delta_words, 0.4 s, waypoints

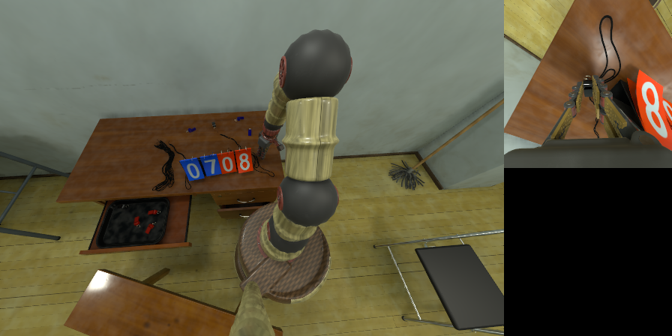R 62 774 546, -10 99 10, -69 0 -72, 19. Base. Camera 938, 0 86 50, 100 0 0

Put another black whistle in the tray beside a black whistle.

R left 17 up 165 near 9 tipaway 4 ccw 8 close 6 B500500500
